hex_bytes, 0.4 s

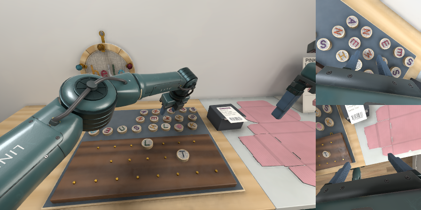R 358 184 260, 0 99 14, 100 -1 7, 110. L 48 339 490, -22 89 40, 89 1 46, 50. Base. Camera 413, 0 53 85, 100 0 0

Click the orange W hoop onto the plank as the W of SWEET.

80080080080080080000083181B8357D58068628C9800800800
